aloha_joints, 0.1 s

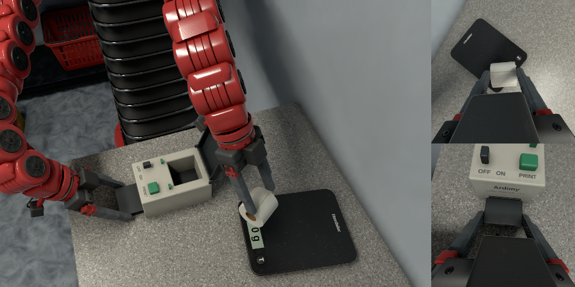R joints 52 22 -18 3 22 -31 -107, 629 -206 927, 0 60 -80, 100 0 0, 72. L joints -48 32 20 -3 -23 -21 48, 776 44 1056, 38 24 -89, 55 -83 1, 51. Torso joints 808. Camera 1078 -157 1693, -56 21 -80, 33 94 2
[-0.843, 0.559, 0.346, -0.046, -0.404, -0.373, 0.842, 0.64, 0.911, 0.387, -0.323, 0.047, 0.377, -0.538, -1.873, 0.90, 0.808]

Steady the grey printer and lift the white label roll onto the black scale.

[-0.750, 0.576, 0.360, -0.086, -0.372, -0.302, 0.579, 0.52, 0.908, 0.388, -0.321, 0.047, 0.381, -0.539, -1.872, 0.77, 0.807]
